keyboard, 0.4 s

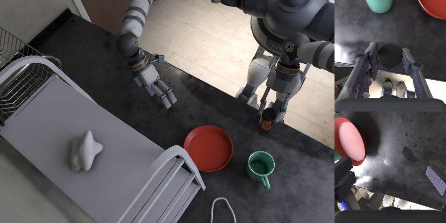R -138 828 496, 33 88 -35, -59 48 64, 120. L 221 844 427, -23 87 -44, -89 0 46, 41. Camera 1709, -13 87 47, 99 14 0

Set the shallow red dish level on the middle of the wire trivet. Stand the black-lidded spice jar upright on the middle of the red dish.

L> a16 r46 s6 x11
